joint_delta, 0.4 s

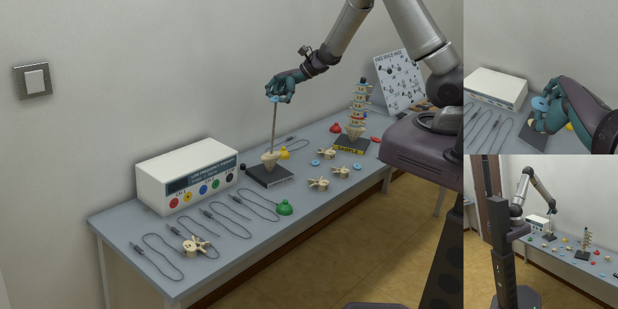R joints -17 40 -30 110 -75 -43 100, 577 65 294, 1 51 -86, 100 -2 0, 18, tips 17 23 106, 18 67 108, 6 44 68, -10 41 60, -22 40 54. Torso joints 794. Base. Camera -314 1163 817, 62 -63 -46, -70 -72 4

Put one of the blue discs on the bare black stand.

R504513505500517497483497t500501499i501496499m500500500r500500500l500500500
